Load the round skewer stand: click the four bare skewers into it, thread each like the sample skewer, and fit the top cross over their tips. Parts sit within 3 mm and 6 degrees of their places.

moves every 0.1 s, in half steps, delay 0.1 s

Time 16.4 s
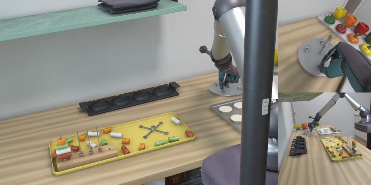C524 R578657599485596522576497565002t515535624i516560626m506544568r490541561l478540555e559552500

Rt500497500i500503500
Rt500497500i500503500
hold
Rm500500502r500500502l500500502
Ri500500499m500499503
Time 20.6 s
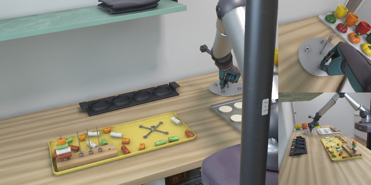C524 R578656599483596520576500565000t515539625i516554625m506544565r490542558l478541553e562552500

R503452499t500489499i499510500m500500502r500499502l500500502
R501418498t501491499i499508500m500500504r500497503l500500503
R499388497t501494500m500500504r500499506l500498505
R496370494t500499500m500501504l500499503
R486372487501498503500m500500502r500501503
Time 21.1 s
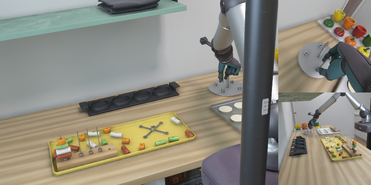C524 R578645600483596520576500565010t515528624i516564625m507544569r490539561l478541556e565547495

R459400467504494506500m500500502r500500502l501500501
R428432446508492507500m500500502r500500502e494450432
R402464428509488510500e478452429
R384482418509488510500m500500502l500499501e467458430
R379492414509486510500
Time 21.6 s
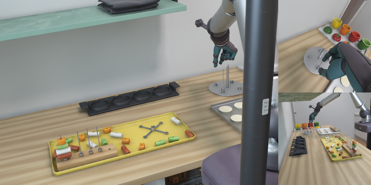C524 R569627593479595523574500568010t515529624i516565625m507544572r490540566l479540558e566537483

R377494414508486509500
R377492414508486509500m500499501
R375490413506486508500
R375488413504486506500
R377486414502486505500
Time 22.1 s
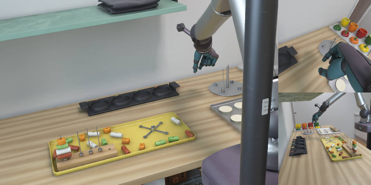C524 R545626578472592526567500574010t515529624i516564625m507543574r490540566l479539559e558530470

R377484414502484505500
R380484412501484503500
R381484411501484503500
R381484411501484503500
R382486407499484502500e499492466
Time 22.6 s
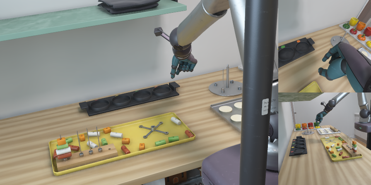C524 R520623561467591525560500580010t515529624i516564625m507543574r490540566l479539559e554527458

R382486405499482502500
R386488402500482500500
R388490400500482500500
R391490397499482497500
R392492395497480497500
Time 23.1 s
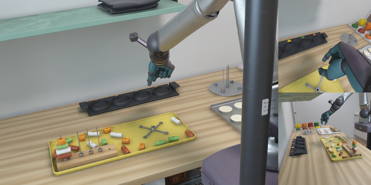C524 R497621543464591521550500587010t515529624i516564625m507543574r490540566l479539559e553526452

R395494394498480495500
R396498390498480495500
R398500389496480492500
R399500387496480492500
R399504387495480490500
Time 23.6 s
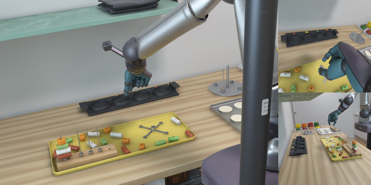C524 R476620523465592515539500592010t515529624i516564625m507543574r490540566l479539559e549526449

R401510388496480488500
R405522389494480485500
R411534396495482484500
R432546420496486488500
R456552445499490491500
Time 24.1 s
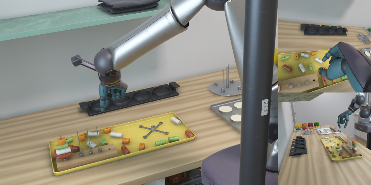C524 R457623502471596508526500596010t515529624i516564625m507543574r490540566l479539559e540529448

R480540472
R492524487
hold
hold
hold
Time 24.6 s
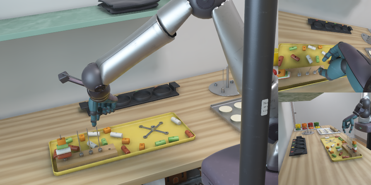C524 R451630495475597506522500598010t515529624i516564625m507543574r490540566l479539559e533532448

R503498499
hold
hold
hold
R504496499
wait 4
R503526499
R501556498497500501500
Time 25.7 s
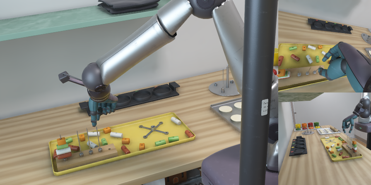C524 R451630495475597506522500598010t515529624i516564625m507543574r490540566l479539559e533532448

R501588498
R501606498e442538514
R503608499500500500500e440542513
R503600497
R503580497
